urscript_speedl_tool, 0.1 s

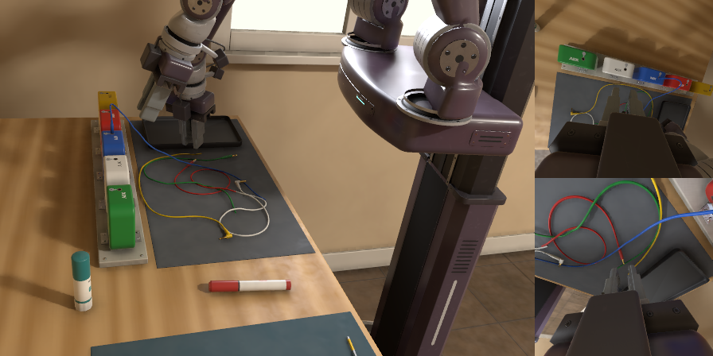R -106 541 1100, 7 98 17, -91 0 41, 18. L -169 394 905, -39 92 3, -33 -17 93, 18. Camera 602, 6 49 87, 99 -11 0

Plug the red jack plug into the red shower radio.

speedl(in_tool([0.010, -0.002, 0.041, -0.02, -0.04, -0.13]), a=5) # right
rq_move(206) # right
speedl(in_tool([0.040, -0.069, -0.038, 0.34, -0.49, -0.35]), a=5) # left
rq_move(207) # left
